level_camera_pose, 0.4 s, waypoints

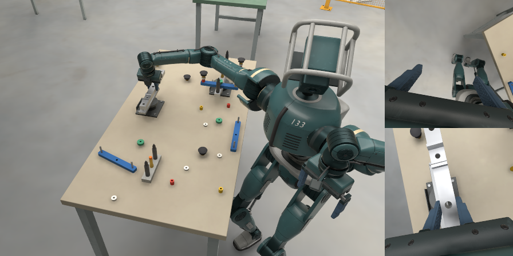R -196 917 1323, 7 94 33, 98 0 -21, 30. L 350 721 513, 0 100 0, -53 0 85, 110. Base. Camera 1065, 0 67 74, 100 -1 0
R451729581507594533598500479030 L588680378500600500447500585110 B500500500

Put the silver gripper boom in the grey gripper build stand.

R444732584508594534597501477000
